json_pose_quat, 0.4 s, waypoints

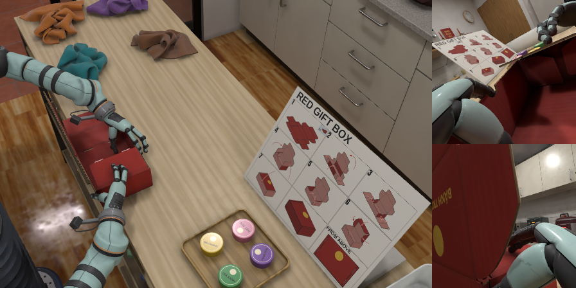R 445 -117 923, -4 92 -39, 82 26 52, 80, tips 16 -10 103, 18 81 106, 4 84 105. L 547 -10 879, -3 -48 -88, -62 70 -36, 79, tips 14 6 102, 17 -81 106, 4 -90 105. Base. Camera 306 -921 1897, 34 59 -74, 87 -50 0
{"right": {"position": [0.445, -0.117, 0.923], "rotation": [0.270, -0.374, -0.745, -0.482], "gripper": 0.080, "thumb": [0.016, -0.010, 0.103], "index": [0.018, 0.081, 0.106], "middle": [0.004, 0.084, 0.105]}, "left": {"position": [0.547, -0.010, 0.879], "rotation": [0.094, 0.313, -0.917, 0.230], "gripper": 0.079, "thumb": [0.014, 0.006, 0.102], "index": [0.017, -0.081, 0.106], "middle": [0.004, -0.090, 0.105]}, "base": [0.000, 0.000, 0.000]}

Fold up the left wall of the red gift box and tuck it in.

{"right": {"position": [0.448, -0.109, 0.908], "rotation": [0.289, -0.406, -0.789, -0.359], "gripper": 0.059, "thumb": [0.013, 0.002, 0.107], "index": [0.018, 0.076, 0.107], "middle": [0.004, 0.080, 0.105]}, "left": {"position": [0.547, -0.012, 0.870], "rotation": [0.091, 0.310, -0.915, 0.240], "gripper": 0.076, "thumb": [0.010, 0.004, 0.102], "index": [0.018, -0.079, 0.106]}}
